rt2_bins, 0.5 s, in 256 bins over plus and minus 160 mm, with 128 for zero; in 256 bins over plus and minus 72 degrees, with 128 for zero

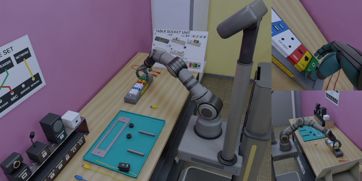R 566 -283 72, 0 -12 -99, 100 0 0, 49, tips 12 8 105, 17 69 105, 3 69 105. Base. Camera -57 965 900, 40 -73 -56, -90 -43 -10

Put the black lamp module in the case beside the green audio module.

0 99 228 137 131 128 132 64 129 125 128 128 133 128 128 133 128 128 128 128
